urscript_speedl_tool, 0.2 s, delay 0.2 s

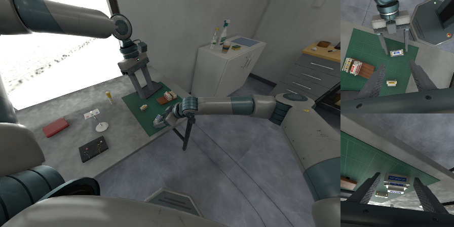R -60 548 423, -57 76 29, -46 0 -89, 87. L -115 351 449, 23 97 -12, -46 0 -89, 62. Camera 569, 0 75 66, 100 0 0

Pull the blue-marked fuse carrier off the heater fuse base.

speedl(in_tool([-0.001, -0.002, -0.005, -0.01, 0.01, 0.00]), a=5) # right
rq_move(147) # right
speedl(in_tool([0.004, -0.001, 0.006, 0.00, 0.00, 0.00]), a=5) # left
rq_move(131) # left
